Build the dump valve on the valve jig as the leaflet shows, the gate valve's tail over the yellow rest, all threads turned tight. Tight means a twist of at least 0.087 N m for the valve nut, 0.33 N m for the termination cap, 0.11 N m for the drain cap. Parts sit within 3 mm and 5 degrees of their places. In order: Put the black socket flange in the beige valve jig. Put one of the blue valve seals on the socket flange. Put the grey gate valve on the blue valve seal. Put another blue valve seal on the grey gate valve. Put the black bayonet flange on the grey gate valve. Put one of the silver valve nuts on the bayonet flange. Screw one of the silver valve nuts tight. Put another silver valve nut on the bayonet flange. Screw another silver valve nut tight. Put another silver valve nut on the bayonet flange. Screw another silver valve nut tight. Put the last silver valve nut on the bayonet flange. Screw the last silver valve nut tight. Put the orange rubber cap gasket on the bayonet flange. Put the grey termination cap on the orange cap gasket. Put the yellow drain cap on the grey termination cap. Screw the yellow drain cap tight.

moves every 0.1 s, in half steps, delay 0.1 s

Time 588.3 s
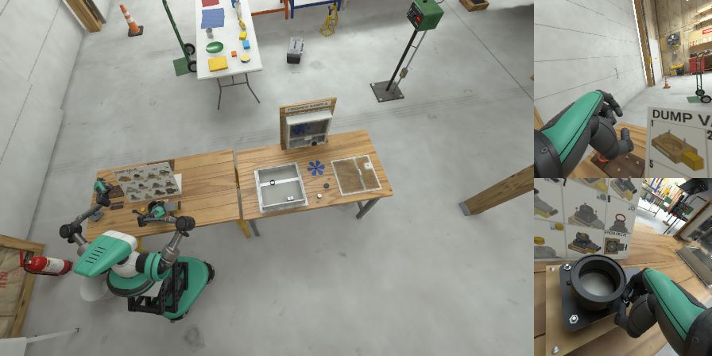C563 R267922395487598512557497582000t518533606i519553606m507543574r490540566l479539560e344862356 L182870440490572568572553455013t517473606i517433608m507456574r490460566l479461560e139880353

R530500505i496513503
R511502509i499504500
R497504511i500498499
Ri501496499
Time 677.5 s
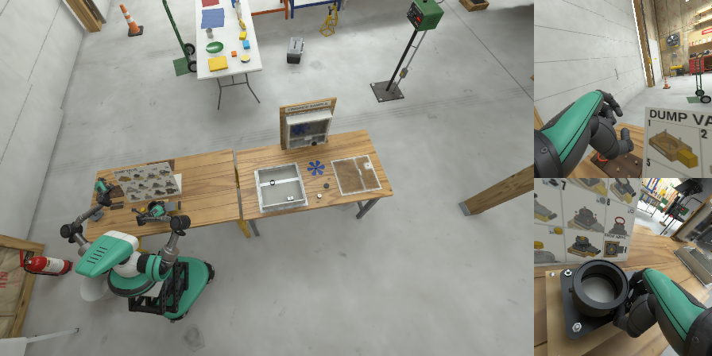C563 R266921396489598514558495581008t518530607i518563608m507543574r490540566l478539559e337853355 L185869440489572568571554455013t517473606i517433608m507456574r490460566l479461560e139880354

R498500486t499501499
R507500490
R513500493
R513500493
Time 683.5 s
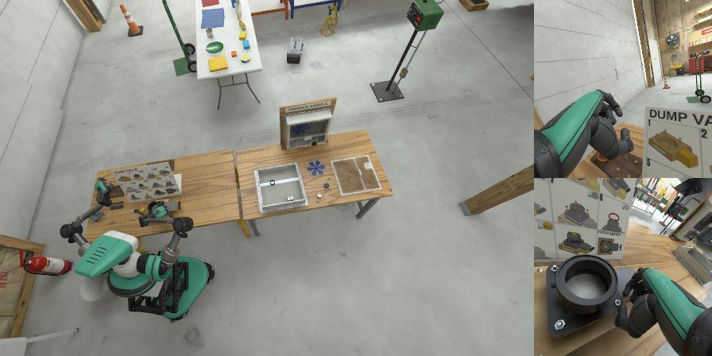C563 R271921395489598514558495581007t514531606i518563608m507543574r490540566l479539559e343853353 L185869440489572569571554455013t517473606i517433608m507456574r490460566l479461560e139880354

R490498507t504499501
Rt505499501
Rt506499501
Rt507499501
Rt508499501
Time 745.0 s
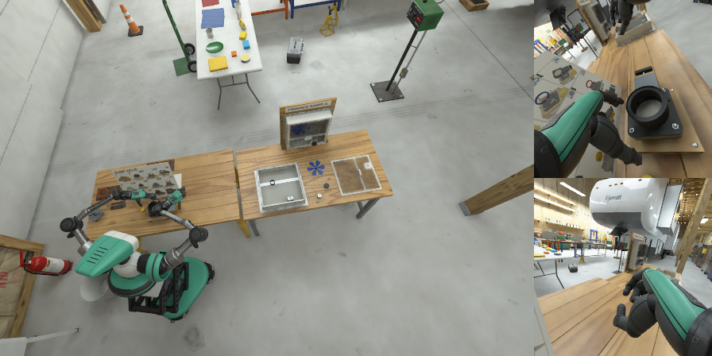C563 R315887426511572568579452538008t518531606i518564608m506544574r491541566l479539560e364869340 L244909415515598489413508452096t515512623i524398625m506394625r490460566l479461560e147868360

R523472498 L474478505506498497500i500499500
R543446495500504497500 L452460510510492496500e470496465
R561424492500506494500 L432446515516488493500e457498449
R578406489499510493500 L409436520524484488500
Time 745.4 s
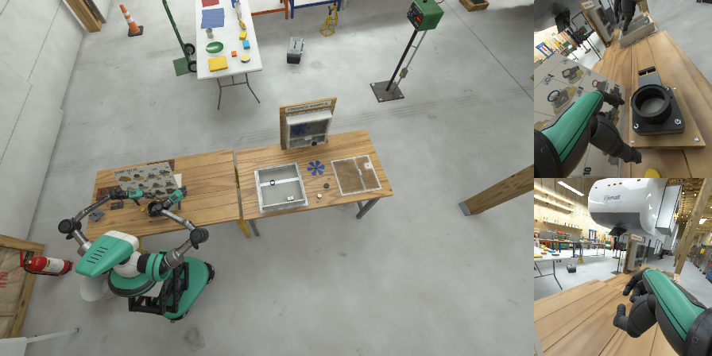C563 R320881426512572568579452537008t518531606i518564608m506544574r491541566l479539560e366868337 L238905417517598493414511450096t515509624i524398626m506397625r490460566l479461560e144868356

R585398491497512491500e517480462 L393434524534478487500
R581402492497510491500e511474465 L383440525541472485500
R571412490499508493500 L381450525547470486500
R553438491500506497500 L376464527548466490500
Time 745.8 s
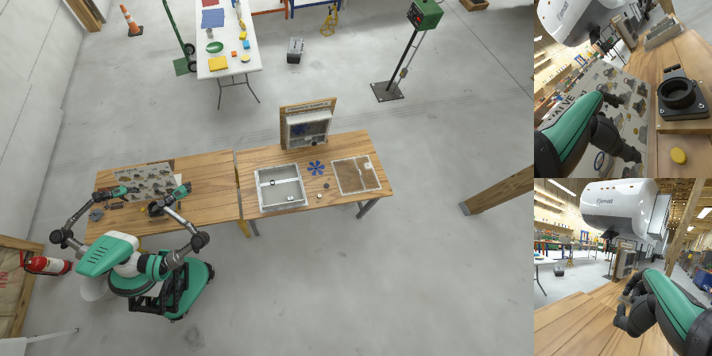C563 R339859424522573565579448532008t518531606i518564608m506544574r491541566l479539560e369863328 L214890423526594523427535442096t515509624i524397625m506397625r490460566l479461560e129876334

R533460497501504499500 L376472529547464494500
R517480500 L376482532538460502500
L376492532528458506500
R500500500 L376502535511452509500
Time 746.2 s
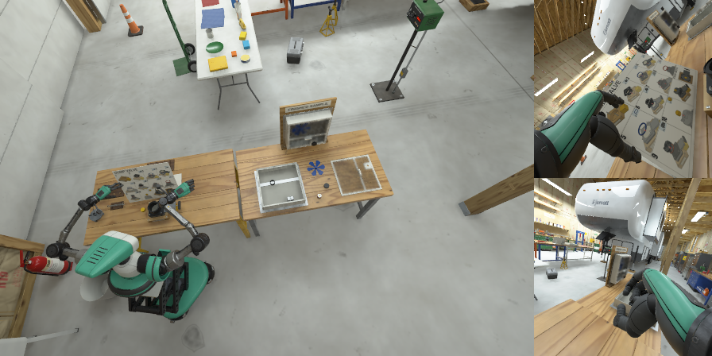C563 R345852423524572565579447530008t518531606i518564608m506544574r491541566l479539560e370862327 L188885431517581557444555438096t515509624i524397625m506397625r490460566l479461560e124886319

L377514537496448507500
L377524539479444504500
L380538542463442499500
L386552542452444493500
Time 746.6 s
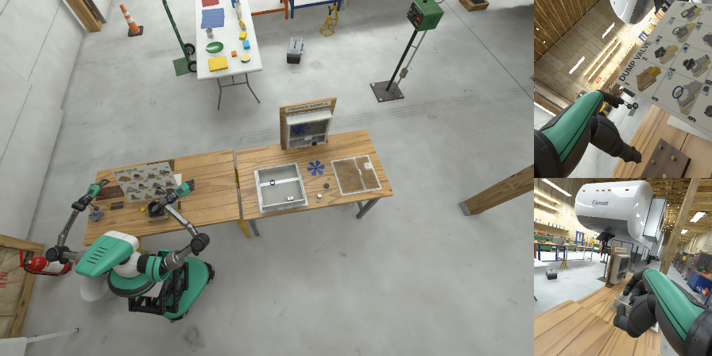C563 R345852423524572565579447530008t518531606i518564608m506544574r491541566l479539560e370862327 L161889438494585553469549418096t515509624i524397625m506397625r490460566l479461560e125885320

L393566538448448486500
L403582534450456482500e517472564
Re500498497 L416594530455466482500e521474560
L433596522465476484500
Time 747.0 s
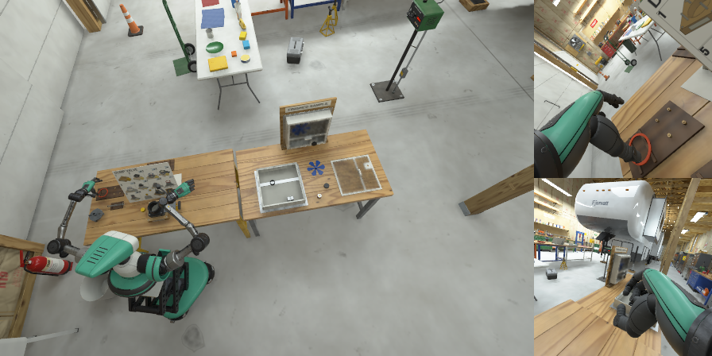C563 R345852423524572565579447530008t518531606i518564608m506544574r491541566l479539560e370862327 L141902444491597522500522402096t515509624i524397625m506397625r490460566l479461560e127881330

L449588519475482488500
L469566513485490493500
L481542507493496496500
L493518501499498499500
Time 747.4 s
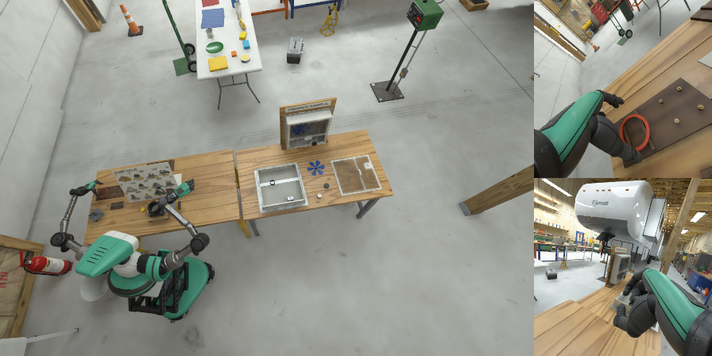C563 R345852423524572565579447530008t518531606i518564608m506544574r491541566l479539560e370862327 L130921448500600501514501401096t515509624i524397625m506397625r490460566l479461560e130879339

L499506499
hold
hold
L501504499499500501500
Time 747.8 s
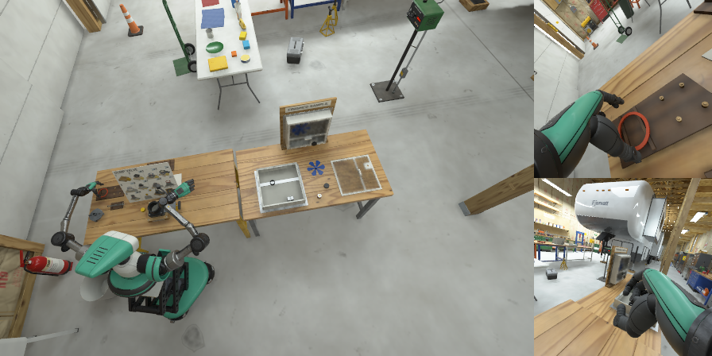C563 R345852423524572565579447530008t518531606i518564608m506544574r491541566l479539560e370862327 L129922448500600500515500401096t515509624i524397625m506397625r490460566l479461560e130879339

L500510497500500503500
L499520496498500504500
L499528496500498506500
L500532497498498504500
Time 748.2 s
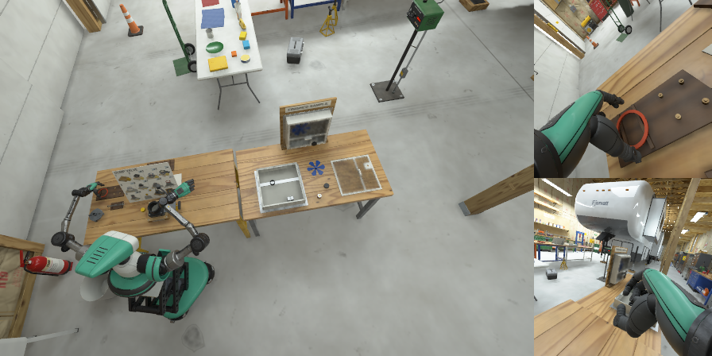C563 R345852423524572565579447530008t518531606i518564608m506544574r491541566l479539560e370862327 L129926447497600500516500401096t515509624i524397625m506397625r490460566l479461560e130880338

L499532496498500504500
L500522497
L500514497
hold
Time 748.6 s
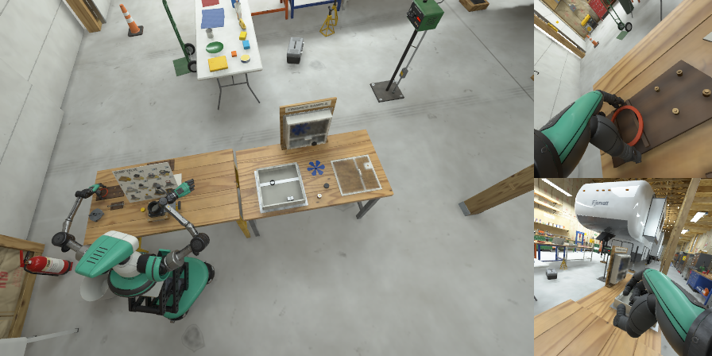C563 R345852423524572565579447530008t518531606i518564608m506544574r491541566l479539560e370862327 L129931447495600499516500401096t515509624i524397625m506397625r490460566l479461560e130881338

hold
L500500500i500501500
hold
Lt500495501i500502500m500503500
Lt500492501i500506500m500505500
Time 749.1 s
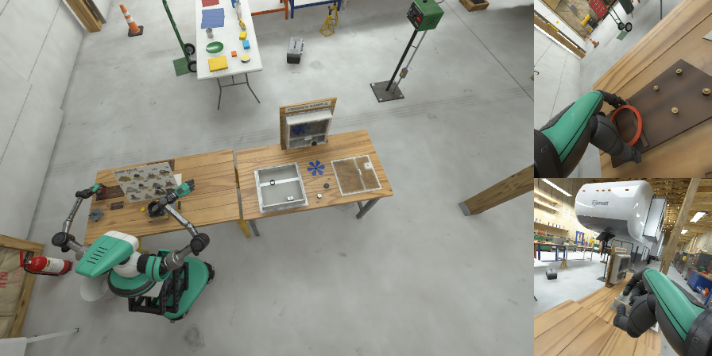C563 R345852423524572565579447530008t518531606i518564608m506544574r491541566l479539560e370862327 L129931447495600499516500401096t515509624i524397625m506397625r490460566l479461560e130881338

Lm500505500
Li500506500m500500501
Li500503500m500501500
Lt499498500m500503500r500500499l500500499
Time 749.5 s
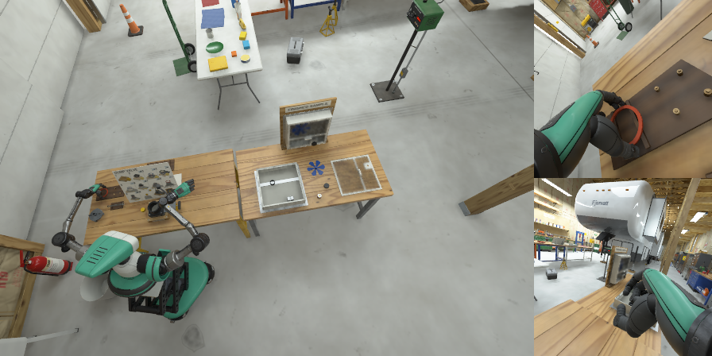C563 R345852423524572565579447530008t518531606i518564608m506544574r491541566l479539560e370862327 L129931447495600499516500401084t516501625i523403625m506401625r490460566l479461560e130881338

Lr500499498l500500498
L500500500t500499500m500502500r500500497
Lr500499498l500500498
Lr500500498
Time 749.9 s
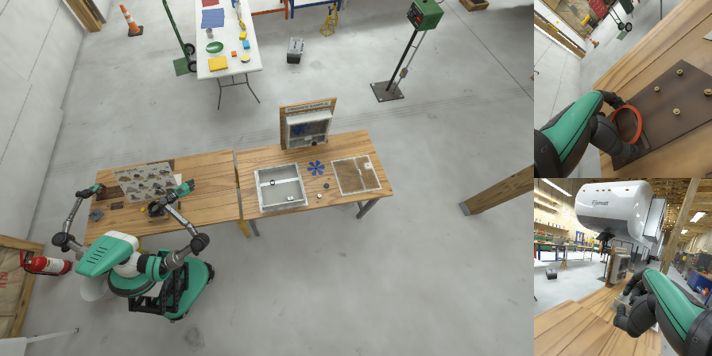C563 R345852423524572565579447530008t518531606i518564608m506544574r491541566l479539560e370862327 L129931447495600499516500401081t515500625i523404625m506402625r490460564l479461558e130881338

hold
Lr500500499
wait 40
L500492500
L501480499
L507458499t500498500i500502500m500503500
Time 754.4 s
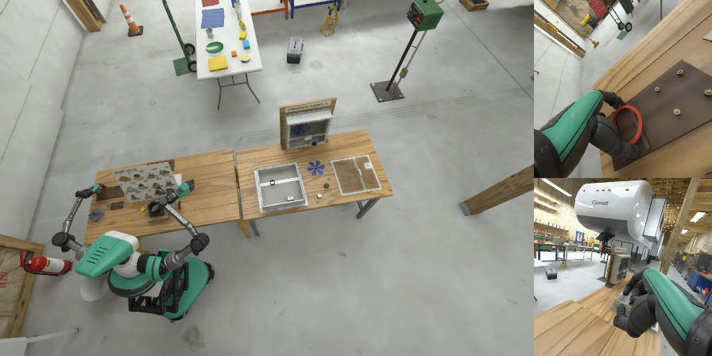C563 R345852423524572565579447530008t518531606i518564608m506544574r491541566l479539560e370862327 L129930447495600499516500401081t515500625i523405625m506403625r490460563l478461557e130881338

L514436495
L530412491t500500499i500502500r500500504l501500503
L544398486t500499500i500502500m500501500r500500503e501474499
Re500502500 L561392480t500501500i500501500m500502500l500500502e503470500
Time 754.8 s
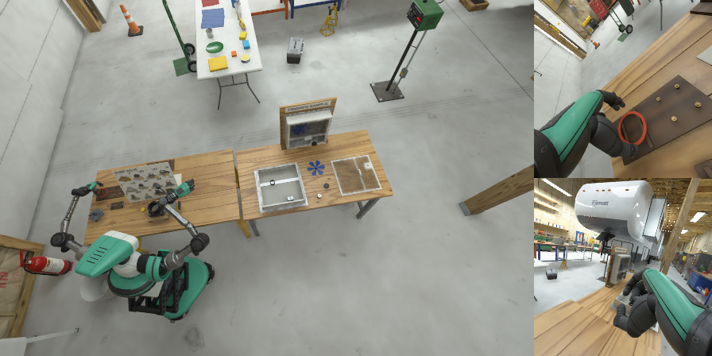C563 R345852423524572565579447530008t518531606i518564608m506544574r491541566l479539560e370862327 L133916445495600499516500401077t515498624i523407625m506405625r490460564l479461558e130879338

L578396475501500499500r500500501
L593414470
L603420469499500499500
L611434463499500499500
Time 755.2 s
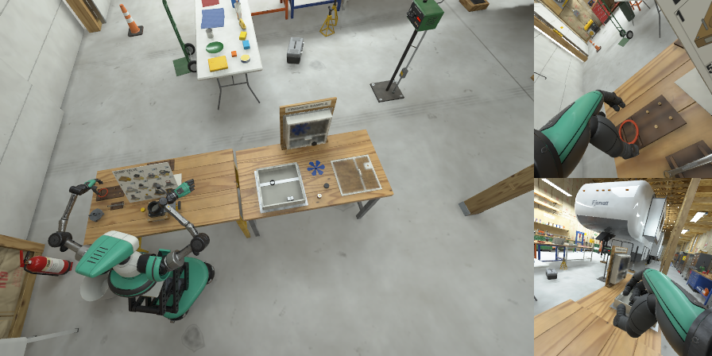C563 R345852423524572565579447530008t518531606i518564608m506544574r491541566l479539560e370862327 L150896440496600500516501401077t515499625i523408625m506407625r490460566l478461559e131874338

L618444459e515466516
L624456459500500497500
L627464459
L627478459
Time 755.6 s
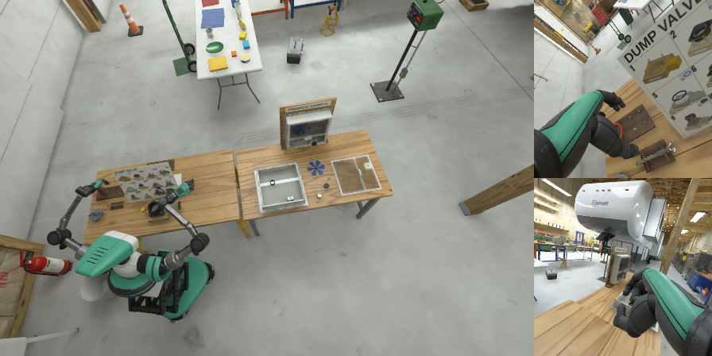C563 R345852423524572565579447530008t518531606i518564608m506544574r491541566l479539560e370862327 L175885432497600501516501401077t515499625i523408625m506407625r490460566l478461559e133868341

L628484458499500496500
L628490458e539460535
L628496458e546454537
L628504458501500499500
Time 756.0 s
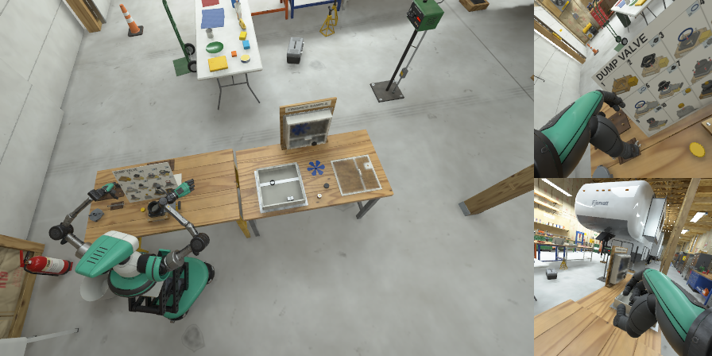C563 R345852423524572565579447530008t518531606i518564608m506544574r491541566l479539560e370862327 L205882422499600501516501401077t515499625i523408625m506407625r490460566l478461559e142859350

L628510458
L627522459500500497500e565466545
L625530461e572466544
L620542461500500497500e577474543
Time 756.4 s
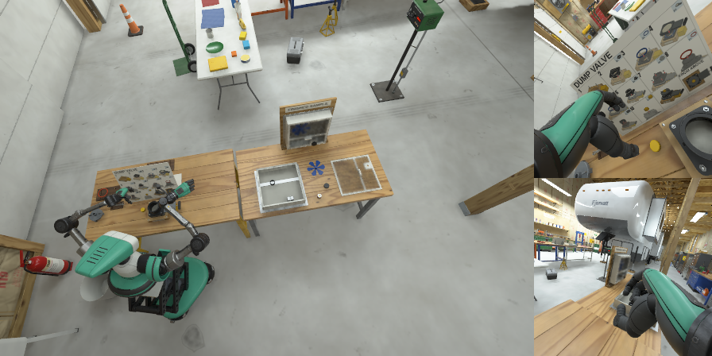C563 R345852423524572565579447530008t518531606i518564608m506544574r491541566l479539560e370862327 L229885414500600501516501401077t515499625i523408625m506407625r490460566l478461559e152853357

L613552462e580484543
L596560467e573494539
L577556476e560500531
L550546483501500499500e543504522
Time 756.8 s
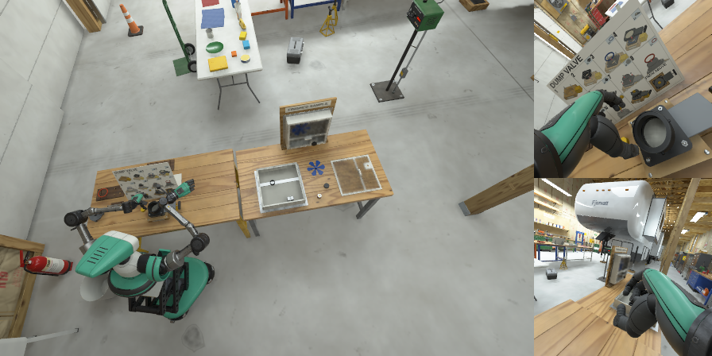C563 R345852423524572565579447530008t518531606i518564608m506544574r491541566l479539560e370862327 L251896407501600501516501401077t515499625i523408625m506407625r490460566l478461559e168849365

L530532488
L514514495
L504506499
hold
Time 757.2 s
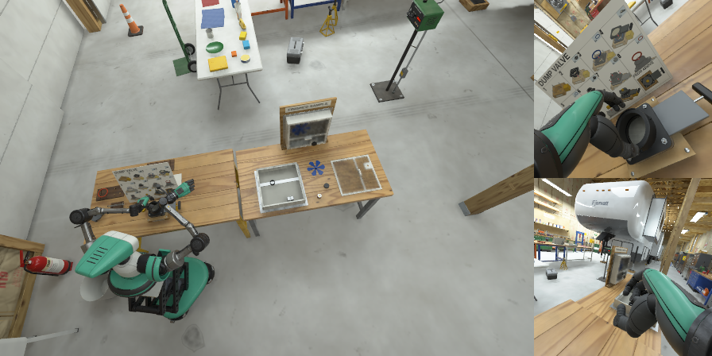C563 R345852423524572565579447530008t518531606i518564608m506544574r491541566l479539560e370862327 L257902405501600501516501401077t515499625i523408625m506407625r490460566l478461559e175850369

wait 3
L499498499
L499496499
hold
hold
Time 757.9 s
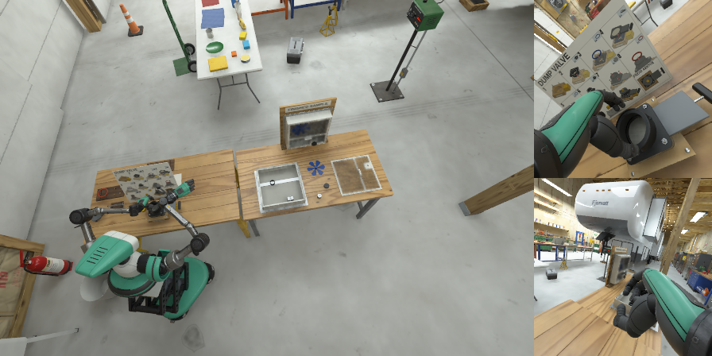C563 R345852423524572565579447530008t518531606i518564608m506544574r491541566l479539560e370862327 L257902405501600501516501401077t515499625i523408625m506407625r490460566l478461559e175850369

L500500500
hold
L500496500t500506500i500494500m500495500
L499488499t500509500i500493501m500491500
L493472501504500499500
L480452505510500499500t500504499i500496500
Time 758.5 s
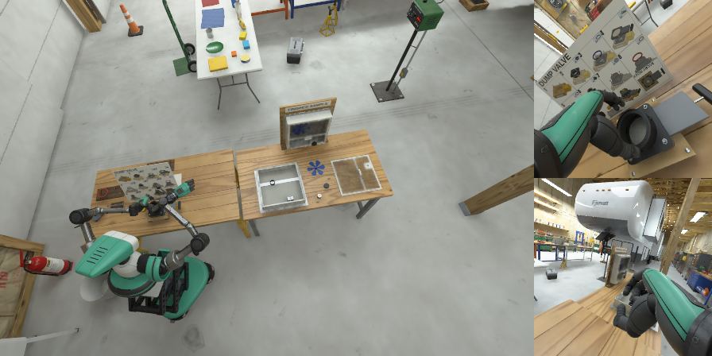C563 R345852423524572565579447530008t518531606i518564608m506544574r491541566l479539560e370862327 L257901405501600501516501401087t515504625i523402625m506402625r490460566l478461559e175850369

L459436509520500500500
L436428514531500501500t500501500e440482457
L415432520542498501500i500499500e419492447
L396442524551498501500e405512441
